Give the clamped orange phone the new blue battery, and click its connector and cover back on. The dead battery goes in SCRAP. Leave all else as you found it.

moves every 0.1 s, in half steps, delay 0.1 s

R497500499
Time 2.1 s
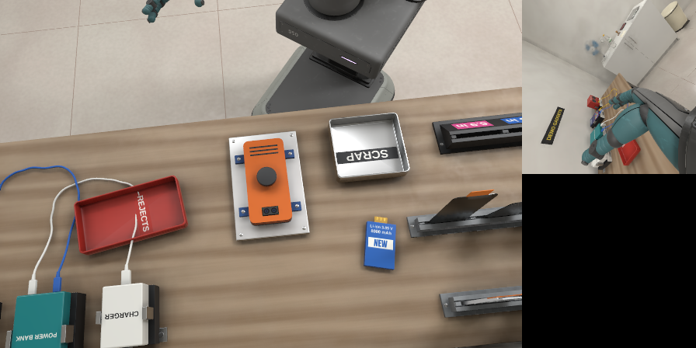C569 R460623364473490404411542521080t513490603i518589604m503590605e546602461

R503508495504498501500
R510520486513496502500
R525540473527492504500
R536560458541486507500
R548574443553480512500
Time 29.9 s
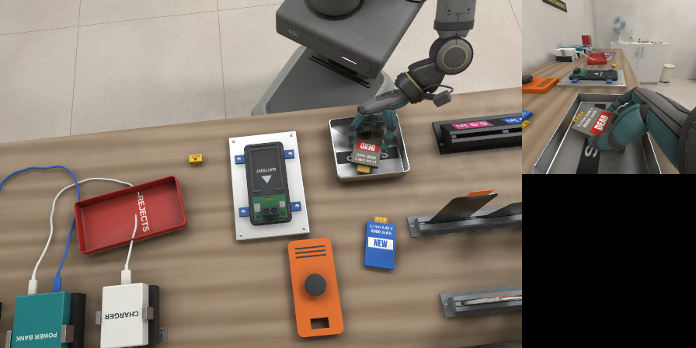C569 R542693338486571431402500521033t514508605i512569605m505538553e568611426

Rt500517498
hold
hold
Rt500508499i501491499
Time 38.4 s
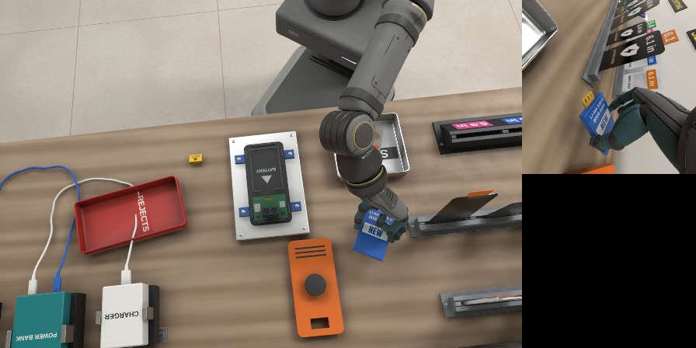C569 R539683292480590461589500455032t513509604i514569605m505538553e555630391

R441496539500592500500
R441496537498592501500
R441498537498592501500
R440496535498592501500
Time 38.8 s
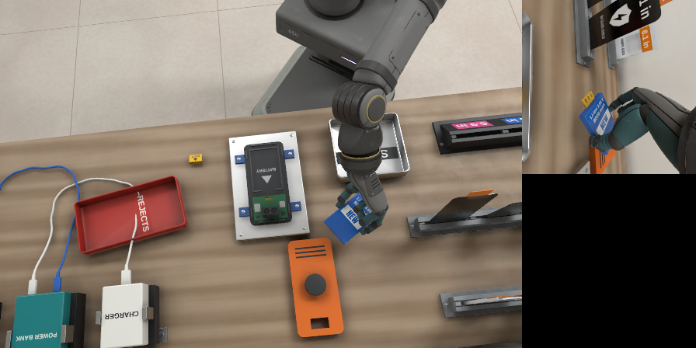C569 R528683300462590478551500414032t513509604i514569605m505538553e567628400

R441496533498592501500
R439496533498592501500
R439496533499592503500
R439496533500594500500e513566477
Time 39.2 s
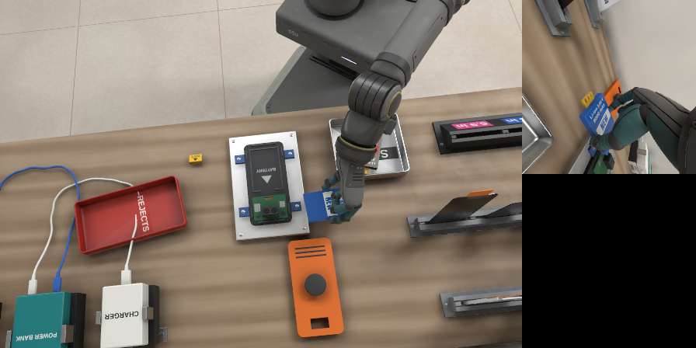C569 R520683305457590496509500400032t513509604i514569605m505538553e574635401

R439498533500594500500t503520497i501480497e495548472
R436498535500594500500e476528466
R436498535498594501500e462512462
R434498535498594501500e450506458
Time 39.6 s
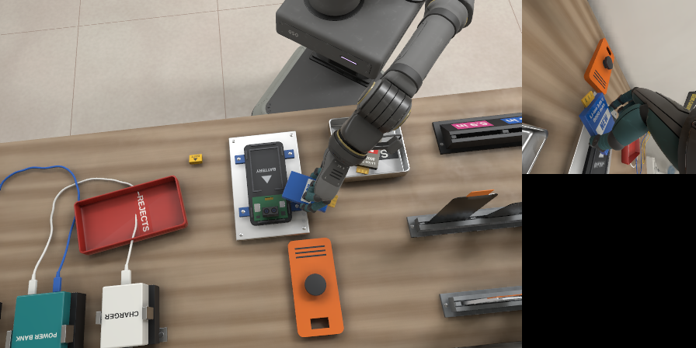C569 R511683311460590518459501409032t514509605i513569605m505538553e574644397

R434498535498594501500e436500454
R432496536499592503500e424502450
R434496537501592502500t500520497
R436498536500588500500e406512452
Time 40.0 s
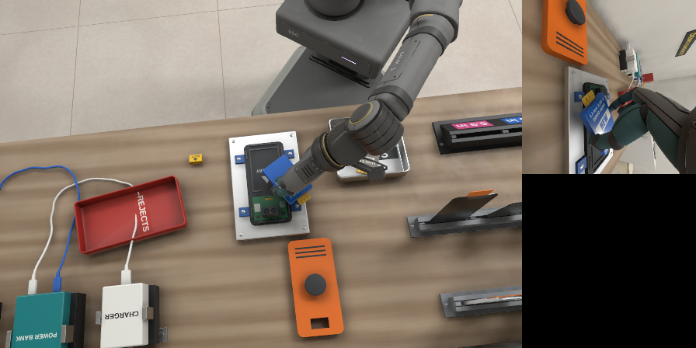C569 R501683318475590535419500441032t515509605i513569605m505538553e565644389

R443500532500580500500e404514461
R458506525500558500500
R472510516500538500500
R486510509
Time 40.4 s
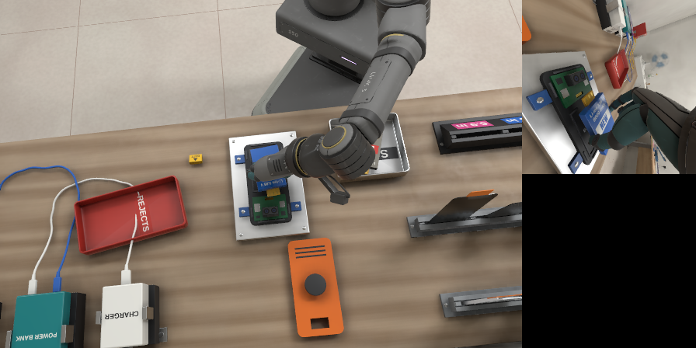C569 R492683323492590543402500482032t514509605i513569605m505538553e551646382

R493506504
hold
Rt499520497
hold
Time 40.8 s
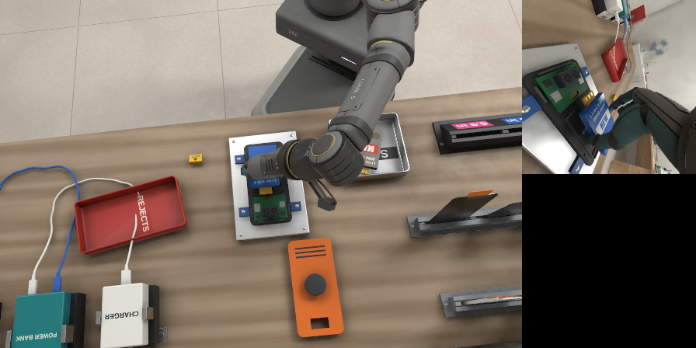C569 R491685324496590544400500490032t514509605i513569605m505538553e548648381

hold
R501504502492498507500
R504508505487496513500e548488517
R504514505487496513500e548492517
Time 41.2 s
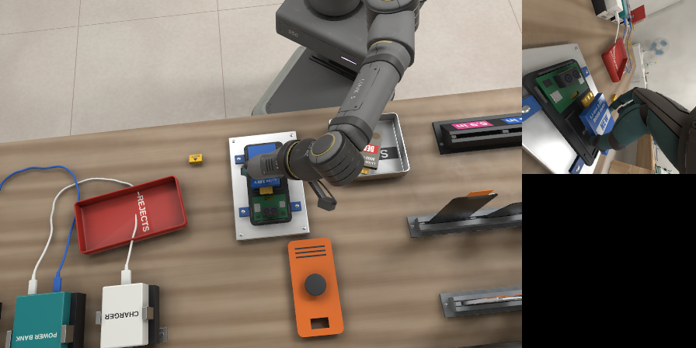C569 R491685324495590543401499490032t513509604i513570605m505538553e548648381

R503516503e529494511
R501516502
hold
R499506503
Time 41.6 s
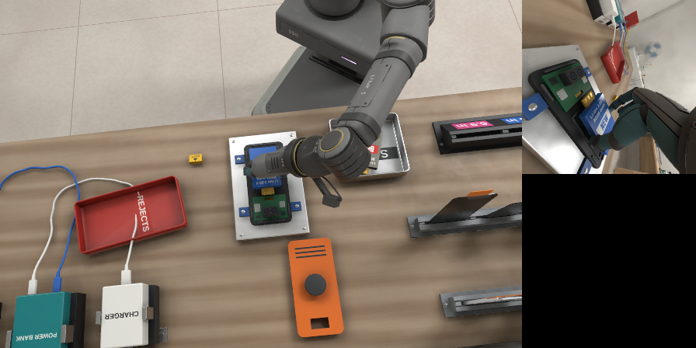C569 R491687324489592538401493488032t513509604i513570605m505538553e554647383

R501502504
R502500506
R504500507
R502500506503500497500
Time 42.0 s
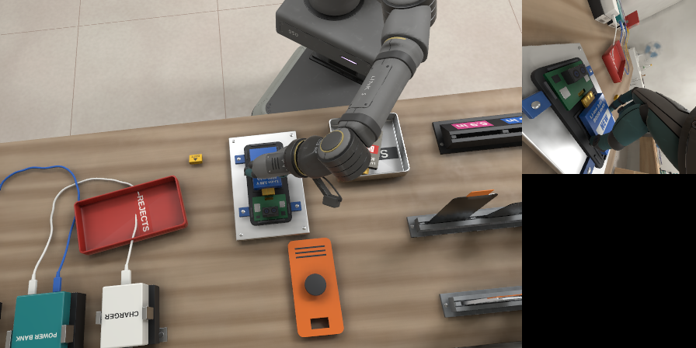C569 R492688325489592538401493488032t513509604i513570605m505538553e556647384

R499502503506500494500
R496506501508500491500
R496506499509500490500
R496508499506500492500
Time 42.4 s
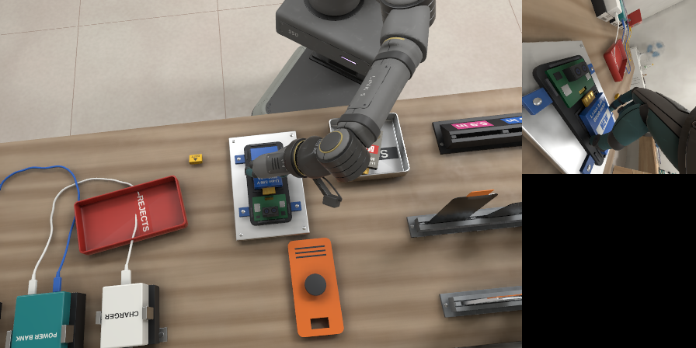C569 R492689325492591541401496488032t513509604i513570605m505538553e553647383

R495508497
hold
hold
hold
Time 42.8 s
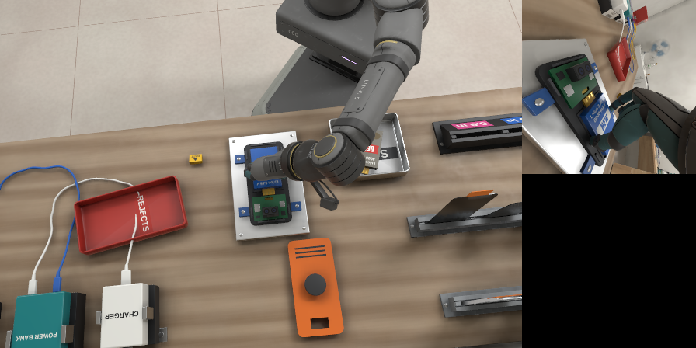C569 R492689325494590543401499488032t513509604i513570605m505538553e551647382

R498504501t501515498i501485498
R498502501t500505500i500495500
Rt500499500i500501500
Rt500499500
Rt501499500i501502500
Rt501498500i501502500
Rt501494500i501506500m500500501
Rt500490500i500510500m500499505
Rt501490500m500500505
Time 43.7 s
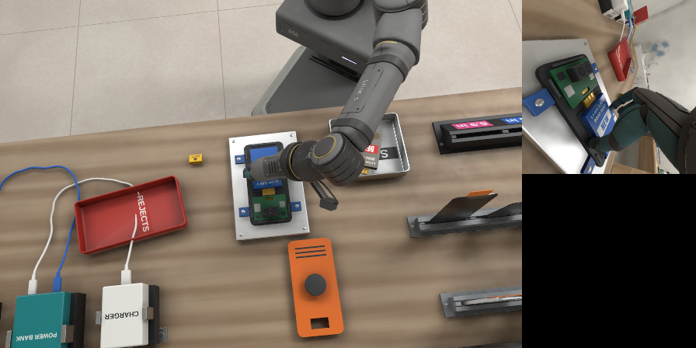C569 R491690325494590543401499488038t512505604i513573605m505538553e551647382

Rt501496500i500504500m500500505
R498488501t500501500i500499500m500500505
R498468501
R496464501
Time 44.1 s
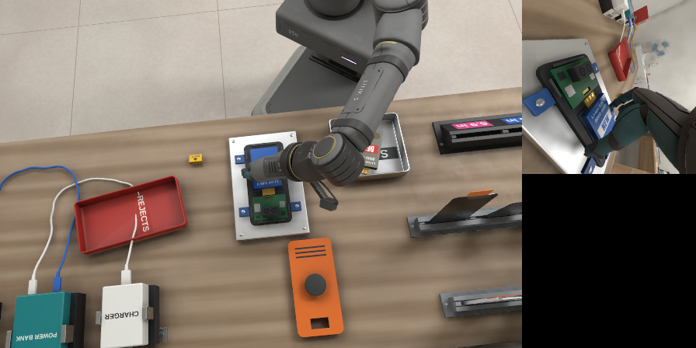C569 R492690325494590543401499488049t513497604i513581605m505537559e551647382

R496472501m500500502e498500501
Rt500501500m500500501e501514497
R491490505491500499500t500506500i500494500e515512499
R476484510478500497500t500512500i500489500e529496511
